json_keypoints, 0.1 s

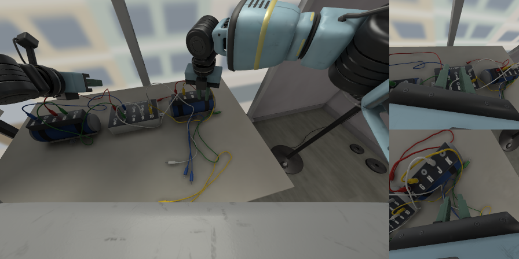R 585 -33 972, 15 -5 -99, -23 -97 2, 18. L 564 337 1045, 81 -7 -58, -8 -100 1, 25. Base. Head 0 54. Camera 186 1 1303, 59 0 -81, 0 -100 0
{"right": {"points": [567.1, -26.5, 1090.0, 589.5, -14.6, 971.2, 580.9, -51.1, 971.9]}, "left": {"points": [466.3, 344.9, 1114.6, 562.3, 314.5, 1045.4, 565.7, 359.7, 1045.2]}, "base": [0.0, 0.0, 0.000], "head": [-0.001, 0.944]}

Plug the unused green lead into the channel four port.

{"right": {"points": [578.8, -18.5, 1041.4, 591.4, -3.1, 921.6, 581.2, -39.3, 921.8]}, "left": {"points": [468.5, 354.2, 1115.6, 564.0, 322.7, 1046.3, 568.1, 367.7, 1046.4]}, "base": [0.2, -0.2, 0.000]}
